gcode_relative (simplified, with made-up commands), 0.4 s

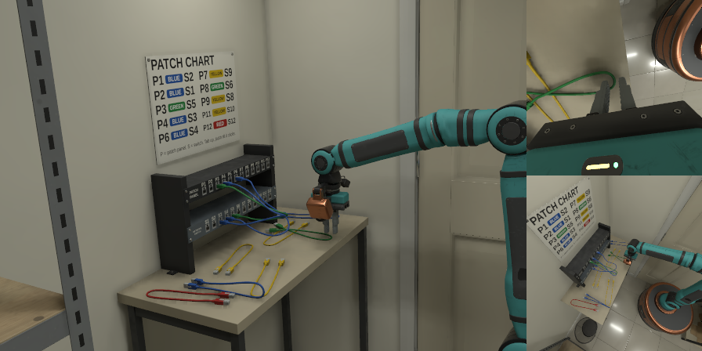R 656 -10 33, -1 0 -100, -99 -12 1, 18. Camera -175 1374 599, 60 -76 -23, -79 -61 -6

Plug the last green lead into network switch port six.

G91 G1 X0.2 Y-0.4 Z-2.4 A0.0 B-0.4 C0.0 S17.9
